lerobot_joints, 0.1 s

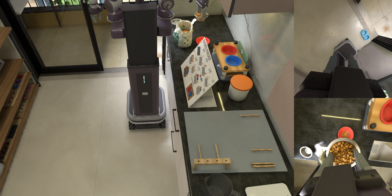R joints 83 -9 34 121 2 28 -11, 102 -468 291, 3 -11 -99, -96 -28 0, 65. L joints 45 3 43 118 1 15 -6, 242 366 198, 0 0 -100, 64 -77 0, 36. Torso joints 856. Base. Camera -1524 -28 1260, 64 1 -77, -4 -100 -4
{"right_j1.pos": 82.5, "right_j2.pos": -8.8, "right_j3.pos": 33.6, "right_j4.pos": 120.5, "right_j5.pos": 2.3, "right_j6.pos": 27.9, "right_j7.pos": -10.9, "right_grip.pos": 70, "left_j1.pos": 44.5, "left_j2.pos": 3.0, "left_j3.pos": 43.2, "left_j4.pos": 118.2, "left_j5.pos": 0.7, "left_j6.pos": 15.4, "left_j7.pos": -5.6, "left_grip.pos": 39, "t1.pos": 856.5, "forward.pos": 0.0, "left.pos": 0.0, "turn_left.pos": 0.0}

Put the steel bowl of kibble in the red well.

{"right_j1.pos": 82.6, "right_j2.pos": -8.8, "right_j3.pos": 33.6, "right_j4.pos": 120.5, "right_j5.pos": 2.3, "right_j6.pos": 28.0, "right_j7.pos": -11.0, "right_grip.pos": 79, "left_j1.pos": 44.5, "left_j2.pos": 3.0, "left_j3.pos": 43.2, "left_j4.pos": 118.2, "left_j5.pos": 0.8, "left_j6.pos": 15.4, "left_j7.pos": -5.6, "left_grip.pos": 39, "t1.pos": 856.5, "forward.pos": -2.6, "left.pos": 0.0, "turn_left.pos": 0.0}
